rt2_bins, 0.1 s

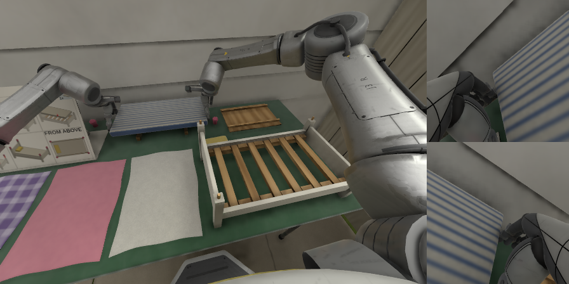R 764 -113 76, 0 3 -100, 99 -15 -1, 104, tips 9 -11 133, 24 108 136, 7 113 135, -11 113 132. L 772 319 77, 1 14 -99, -99 -11 -2, 104, tips 9 11 133, 25 -112 135, 6 -113 135, -11 -113 131. Base. Head -12 46. Camera 136 -16 507, 68 -14 -72, -21 -98 0

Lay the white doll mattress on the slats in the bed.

0 128 128 129 128 128 128 5 128 128 128 128 126 128 128 128 128 128 128 128 128 128 129 128 128 128 0 128 128 128 128 128 128 128 128 128 128 128 128 128 128 128 128 128
